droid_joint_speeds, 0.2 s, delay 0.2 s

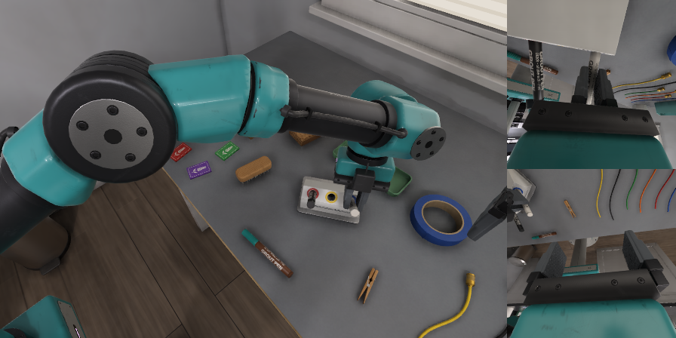R joints -9 30 85 -21 69 17, 656 -278 298, 0 0 -100, 0 -100 0, 94. L joints -24 67 57 -2 75 60, 708 -67 98, -27 -17 -95, 54 -84 0, 14. Camera 389 -175 600, 36 49 -79, 74 -67 -7

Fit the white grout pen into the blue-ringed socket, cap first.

[0.00, 0.00, 0.00, 0.00, 0.00, 0.00, 0.00, 0.00, 0.00, 0.00, 0.00, 0.00, 0.00, 0.66]
